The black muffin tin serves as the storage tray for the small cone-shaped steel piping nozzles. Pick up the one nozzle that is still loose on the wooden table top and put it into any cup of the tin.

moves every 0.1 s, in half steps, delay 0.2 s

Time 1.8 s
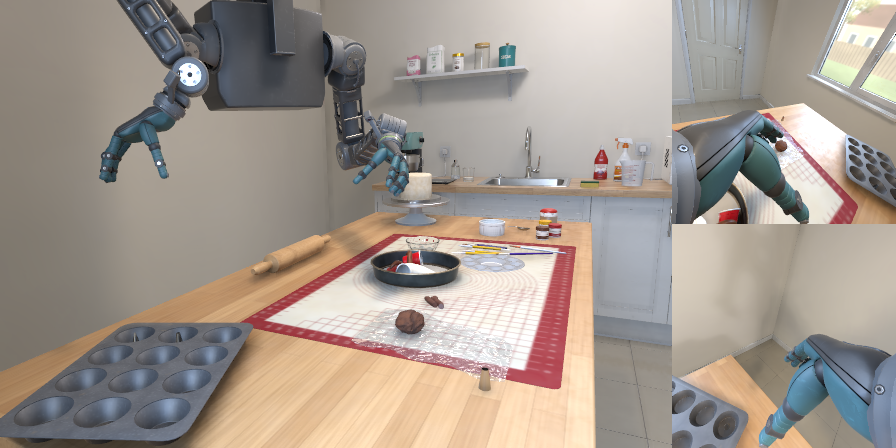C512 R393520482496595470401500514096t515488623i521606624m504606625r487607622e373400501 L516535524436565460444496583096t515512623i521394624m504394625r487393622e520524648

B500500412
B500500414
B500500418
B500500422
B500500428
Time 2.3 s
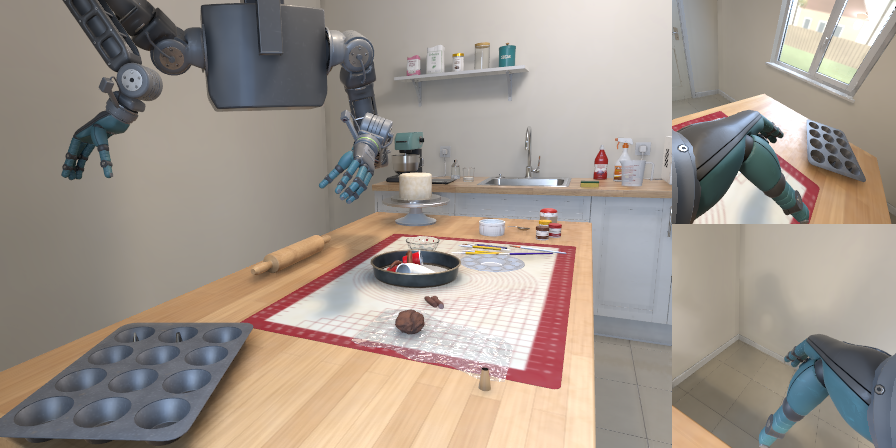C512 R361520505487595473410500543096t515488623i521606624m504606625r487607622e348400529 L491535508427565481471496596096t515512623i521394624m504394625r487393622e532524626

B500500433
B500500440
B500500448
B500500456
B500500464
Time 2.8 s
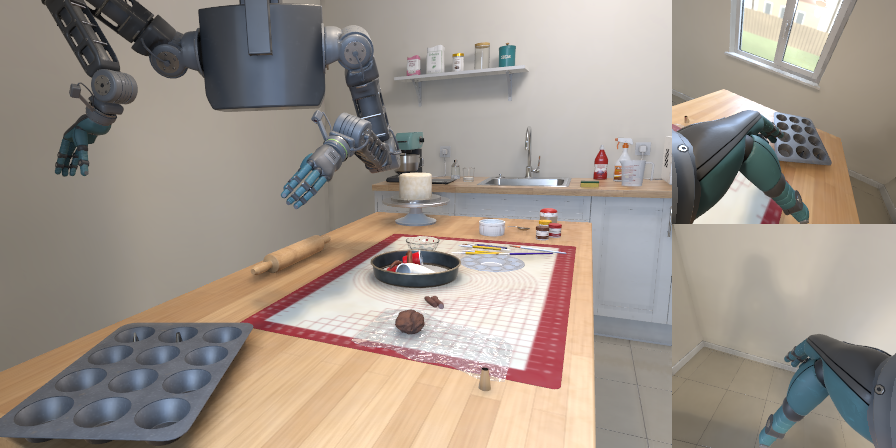C512 R342520529481595476422500563096t515488623i521606624m504606625r487607622e335400554 L469535501424565499495496600096t515512623i521394624m504394625r487393622e536524608

B500500473
B500500482
B500500491
hold
hold
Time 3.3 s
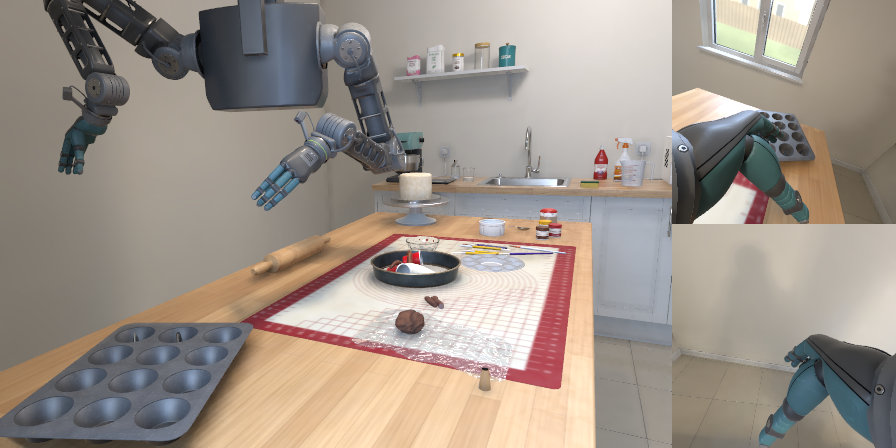C512 R336520541479595479429500571096t515488623i521606624m504606625r487607622e332400565 L459535500425565507505496600096t515512623i521394624m504394625r487393622e537524600

hold
R500506500e500506500 L500506500e500506500
R500520500e500520500 L500520500e500520500
R500536500e500536500 L500538500e500536500
R500550500e499550496 L500550500e501544502
R500558500e498554491 L500556500e501546502
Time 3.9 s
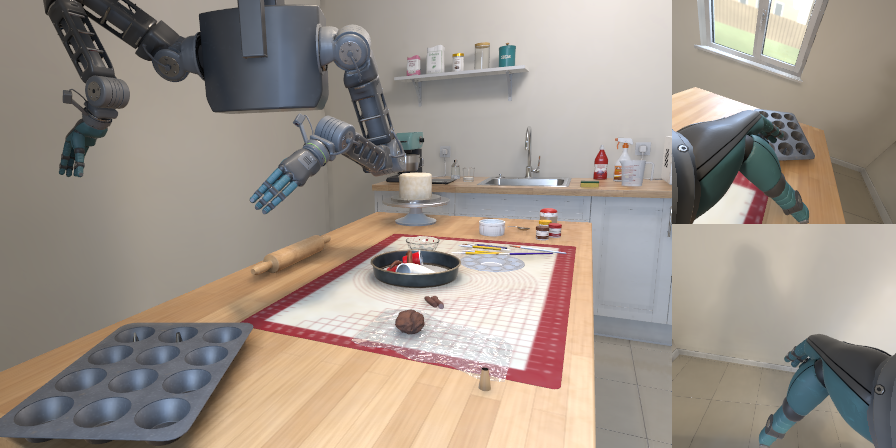C512 R335525541479595479429500571096t515488623i521606624m504606625r487607622e332404564 L459540500425565507505496600096t515512623i521394624m504394625r487393622e537528600

R500556500e498554494 L500554500e501546502
R500548500e499548498 L500550500e498546501
R500542500e500542503 L500544500e500544500
R500540500e500540503 L500540500e500544500
R500542500e501542502 L500542500e500544500
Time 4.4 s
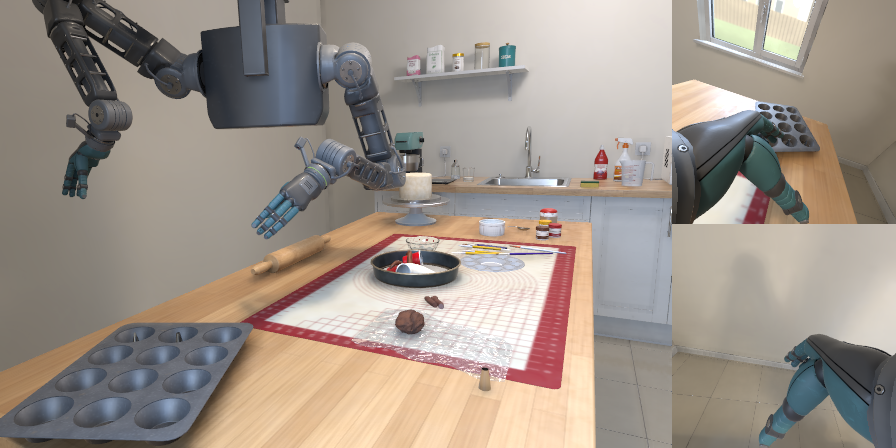C512 R335537541479595479429500571096t515488623i521606624m504606625r487607622e332417563 L459552500425565507505496600096t515512623i521394624m504394625r487393622e537539601

R500540500e501542504 L500540500e499546498
R500530500e504534510 L500532500e499546498
R500514500
hold
R500500500
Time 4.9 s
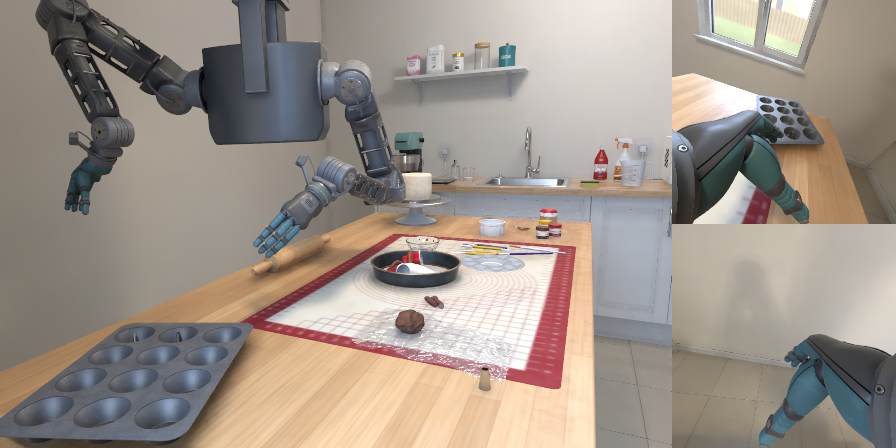C512 R336545541479595479429500571096t515488623i521606624m504606625r487607622e332425565 L459560500425565507505496600096t515512623i521394624m504394625r487393622e537550600

hold
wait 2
Lm500501500
Li498500500m500515500r500508501
Li496500500m500547485r500538496
Li495500500m501555465r502563471
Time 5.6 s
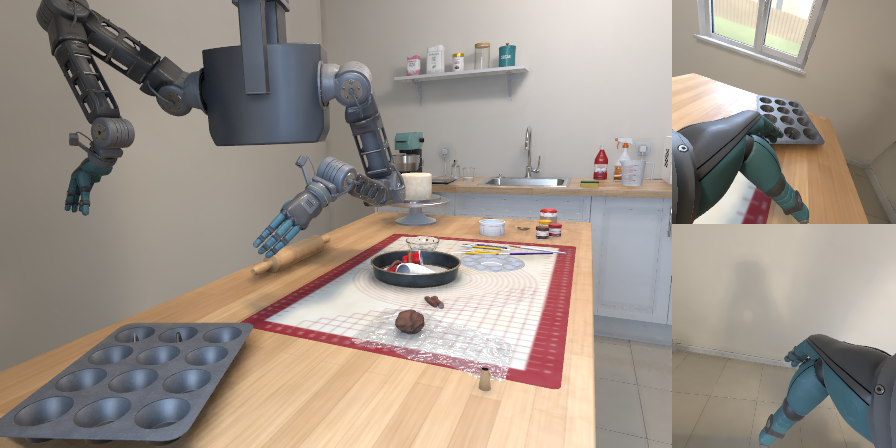C512 R336545541479595479429500571096t515488623i521606624m504606625r487607622e332425564 L459560500425565507505496600096t515512623i521394624m504398625r487395622e537549600

Lm502542453r502554450
Li498500500m502518464r503528454
Lr501505473
hold
Lr500499495
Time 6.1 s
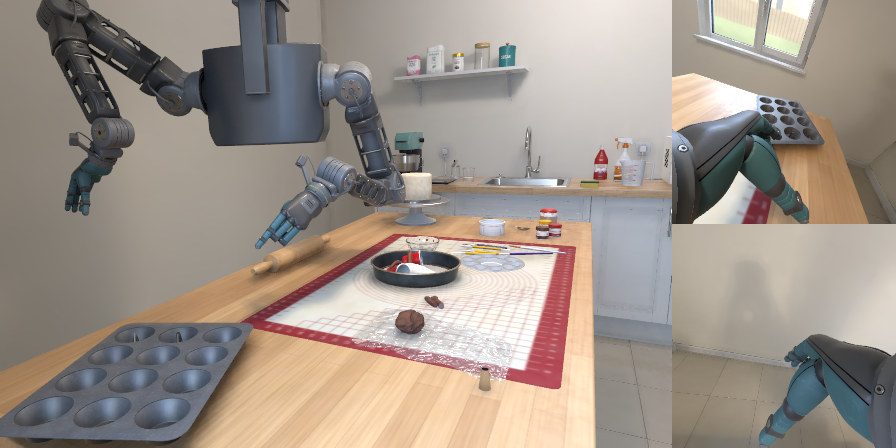C512 R336545541479595479429500571096t515488623i521606624m504606625r487607622e332425564 L459560500425565507505496600071t515512623i516396624m506456577r490461573e537549600

L507500496500496500500t500489501i500511501
L522502486500488500500
L539504474500480500500t500486501i500513501
L555506466500472497500t500488500i500513500
L567506458500466497500t500487500i500513500
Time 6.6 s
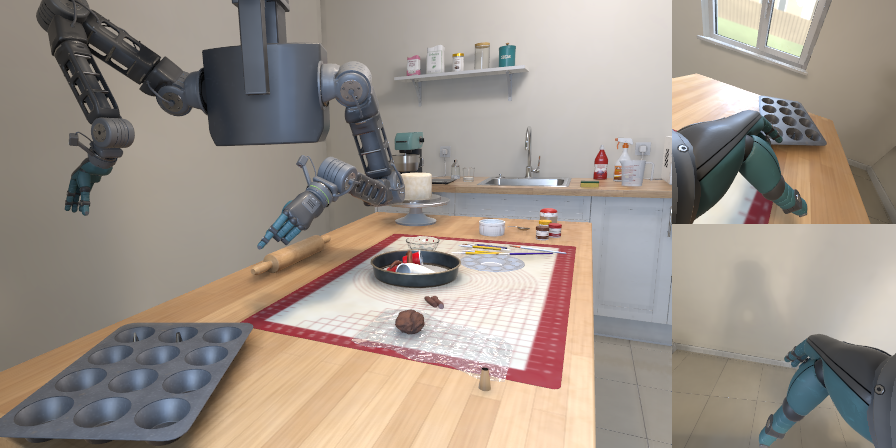C512 R336545541479595479429500571096t515488623i521606624m504606625r487607622e332425564 L463561498424565501498496600054t515501624i516407625m506457575r490460566e536549602

L577506449500464497500t500496500i500503500e492500507
L585510442500464497500t500485499i500513499m500500498r500500498e508500493
L590508439499464498500t500497500i500504500m500500499r501500500e501504489
L588510440499462498500t501485498i501516498m500500498r500500499e501506486
L584510441500462497500t500503500i500496500m500500501r500500501e501506480
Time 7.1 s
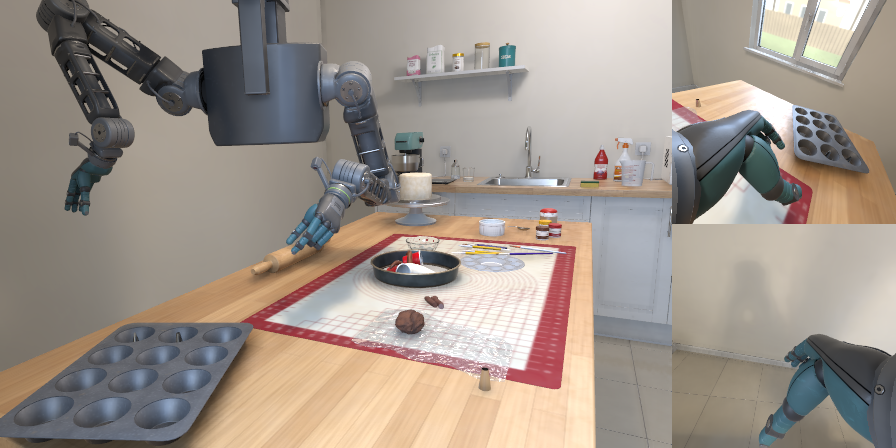C512 R336545541479595479429500571096t515488623i521606624m504606625r487607622e332425564 L483562484429567479469496595029t515484624i515424625m506457573r490460565e534549603

L587510438500462497500e496508474
L587512438500464497500e501506470
L585514440499464498500e494510466
L584514438500464497500e491510463
L581514438500462497500e492510457
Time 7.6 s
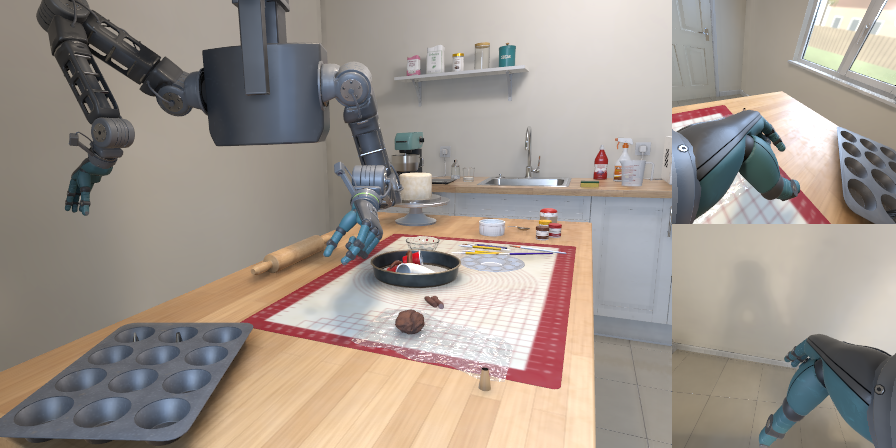C512 R335545541479595479429500571096t515488623i521606624m504606625r487607622e332425564 L502565470438568460443496582033t515486624i515420625m506457574r490460566e535551596

L581514438500462497500e485510452
L583516437500464497500e490510448
L580520436500464497500e493506443
L579520435500464497500e490504440
L579522435500464497500e496500434
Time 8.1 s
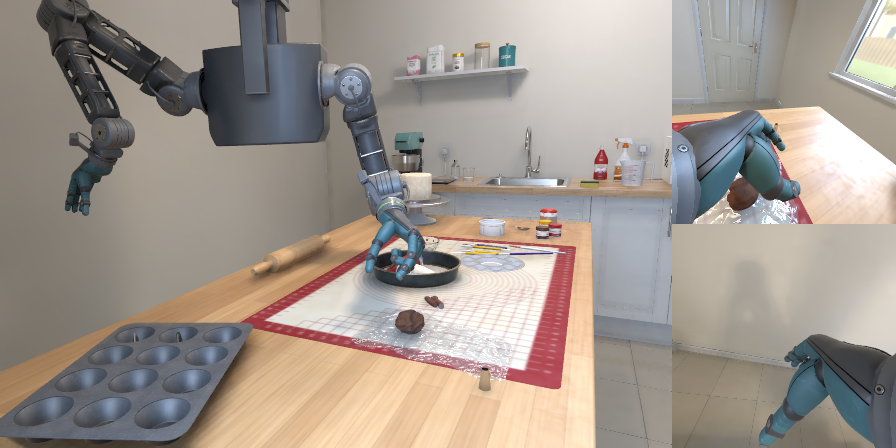C512 R335545541479595479429500571096t515488623i521606624m504606625r487607622e332425565 L524569453455569443420497561033t515487624i515420625m506457574r490460566e533553583

L574526433500464497500e490500430
L573530432500462497500e482498423
L564534434499464498500e487492424
L556538439499468498500e491488426
L545538448500474497500
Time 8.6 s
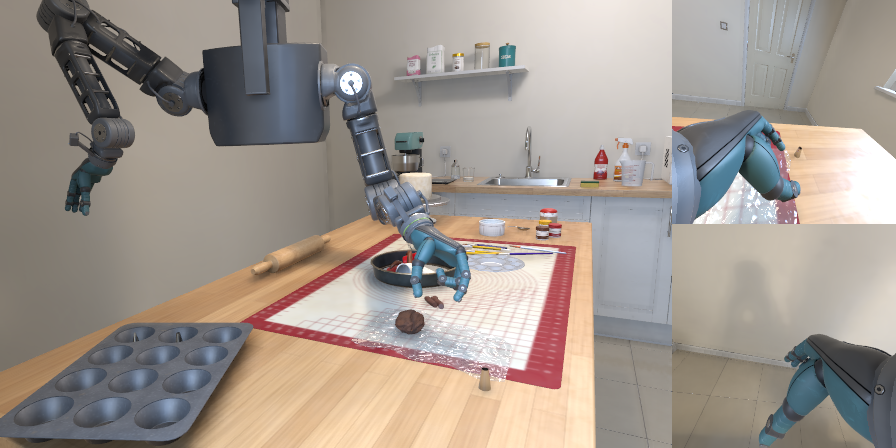C512 R336545541479595479429500571096t515488623i521606624m504606625r487607622e332425565 L544575436476569432405499533033t515487624i515420625m506457574r490460566e531553566

L527538458502480499500e483488443
L511532470502486499500e492490460
L506524482e500492476
L503514492
L500506497
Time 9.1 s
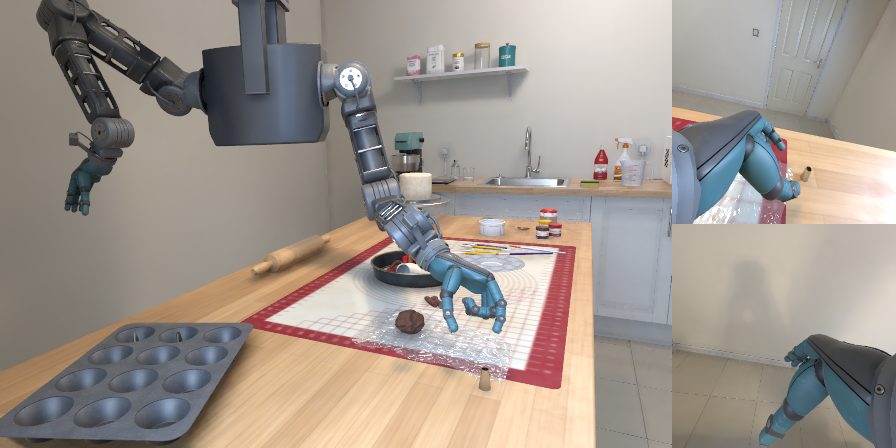C512 R335545541479595479429500571096t515488623i521606624m504606625r487607622e332425565 L553584425490570429401500515033t515487624i515420625m506457574r490460566e529550553

hold
hold
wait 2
L499506490t500493500i500506500
L499512477t500496500i500503500
L497518466t501486499i501512499m500500498r500500498
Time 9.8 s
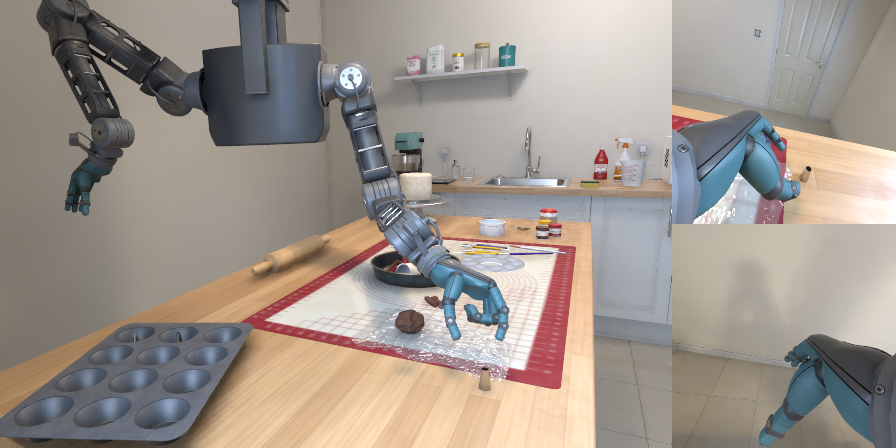C512 R336545541479595479429500571096t515488623i521606624m504606625r487607622e332425565 L553585424490570429401500514033t515486624i515420625m506457574r490460566e529549552

L496522461t500496500i500504500m500499500r500500501
L494526463t499497500i499503500r500500501
L494526466t499499501i499502501m500500501r500500501
L495522473t501491499i501509499m500500499r500500499
L497518479t500498500i500503500m500501500r499500500
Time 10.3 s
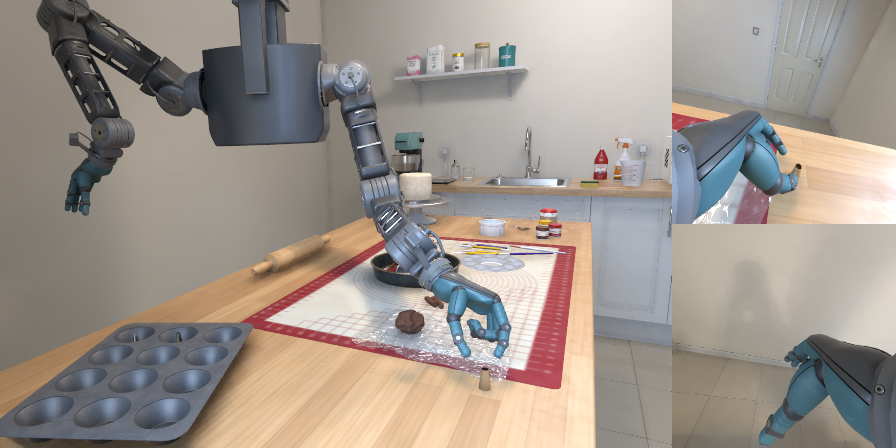C512 R336545541479595479429500571096t515488623i521606624m504606625r487607622e332425565 L553591416490570429401500514020t515477624i515428625m506456574r490460566e526546542

L498514486t501490498i501509498m500500499r500500499
L499508490t499503501i499497501m500500501r500500501
L499506496
hold
hold
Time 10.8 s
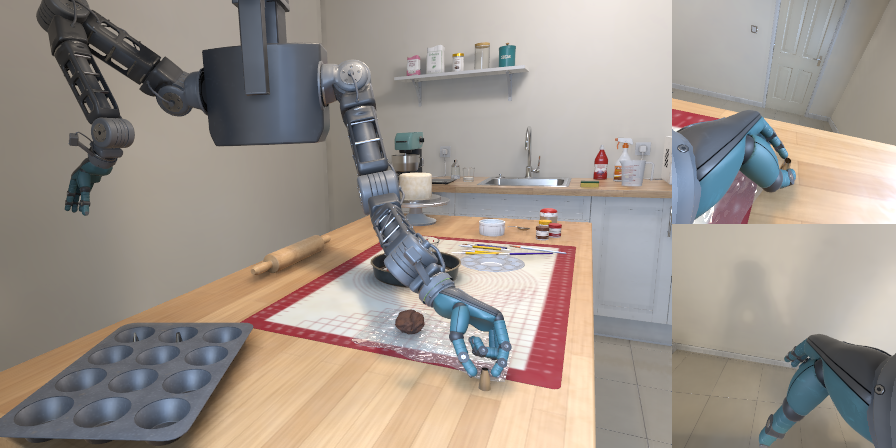C512 R336545541479595479429500571096t515488623i521606624m504606625r487607622e332425565 L552594411490570429401500514011t515471624i516434625m506457574r490460566e525543537

hold
Lt500493500i500506500
hold
Lt500493500i500506500
Lt500494500i500506500
Lt500494500i501506500
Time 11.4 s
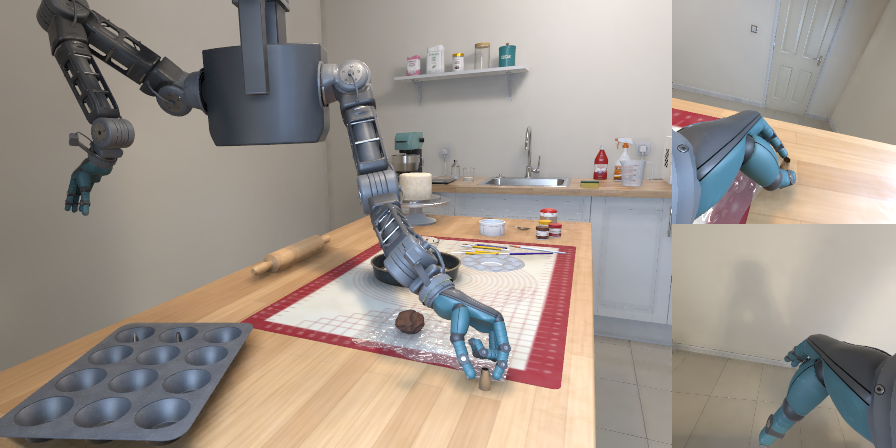C512 R336545541479595479429500571096t515488623i521606624m504606625r487607622e332425565 L552595411490570429401500514007t515469625i515436626m506456574r490460567e525543537

Lt500494500i501507500
Lt500497499i500504499r500500499
Lt501493497i501508497m500500498r500500498
L500500500t501491496i502509496m500500497r500500497
Lt501489497i502510497m500500497r500500497
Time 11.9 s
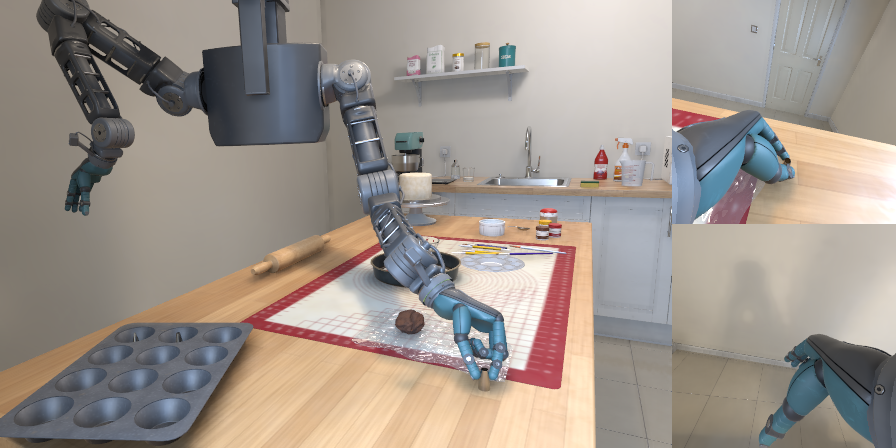C512 R336545541479595479429500571096t515488623i521606624m504606625r487607622e332425565 L552594411490570429401500514002t515465625i515441626m506456574r490460566e525543537

Li501509498m500500497r500500497
Lt501490498m500500497r500500497
hold
Li502510497m500500497r500500497
hold
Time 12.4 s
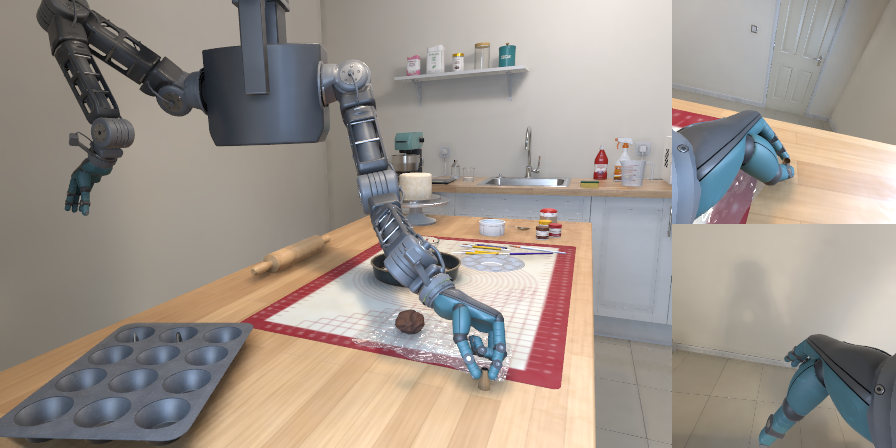C512 R336545541479595479429500571096t515488623i521606624m504606625r487607622e332425565 L552594411490570429401500514001t515464625i516441626m506456569r490460561e525543537

Lm500500497r500499498
L499500498
hold
Lm500499498r500499499
hold
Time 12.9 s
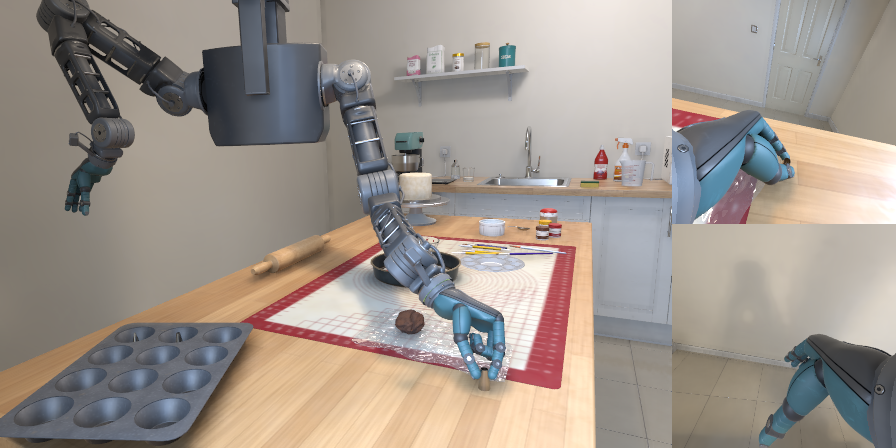C512 R336545541479595479429500571096t515488623i521606624m504606625r487607622e332425565 L552594411490570429401500514001t515464625i516441626m507456566r490459558e525543537

hold
L498490501500502500500
L494478502500504500500
L483466504498506501500
L466458506498508501500e513510521
L440456510500510500500e515512527
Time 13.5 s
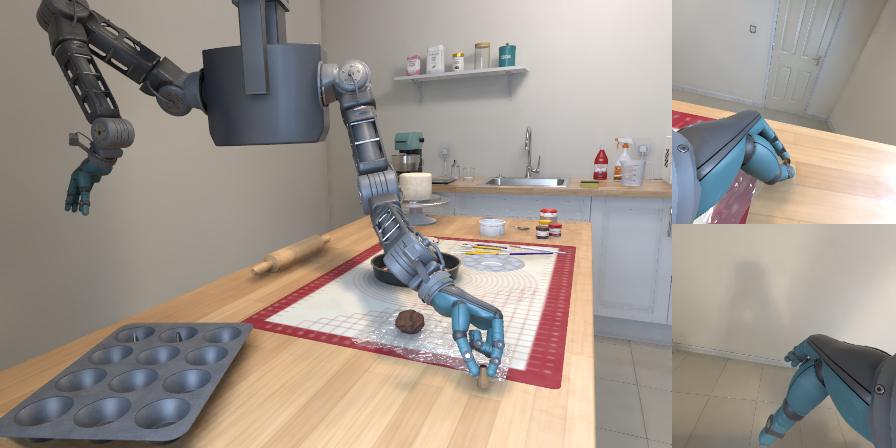C512 R336545541479595479429500571096t515488623i521606624m504606625r487607622e332425565 L551592411489570429401500516001t515464625i516441626m507455564r490458558e525544539

L420456514502514499500e504512526
L402466516500516500500e491516526
L395470516498516501500e500510521
L394478518500518500500e502508517
L395480519500520500500e493508517
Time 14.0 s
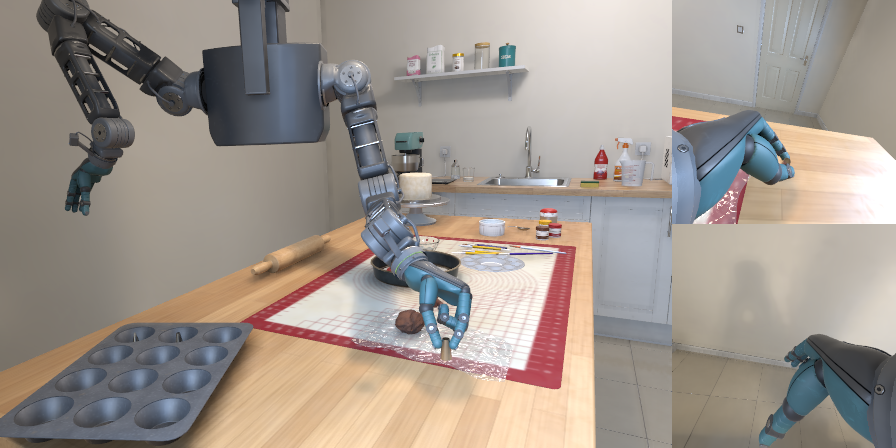C512 R335545541479595479429500571096t515488623i521606624m504606625r487607622e332426565 L532582414481570431404500526001t515464625i516441626m507455564r490458558e526547545

L392488519500522500500e496506511
L391490518500522500500e503500503
L395490516502522499500e499500498
L392492516503524500500e486500496
L388496517506524498500e493494485
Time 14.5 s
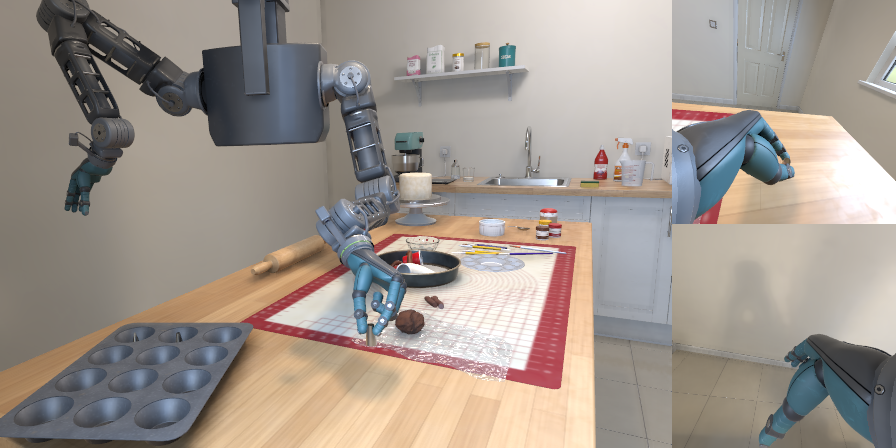C512 R336545541479595479429500571096t515488623i521606624m504606625r487607622e332425564 L505578419470570435410501543001t515464625i516441626m507455564r490458558e525548547

L390496516507522496500t503490497e490490479
L394498515508522493500e491488471
L390500516510522494500e486484465
L391504518512520492500e488478455
L390504516511518491500e481472450
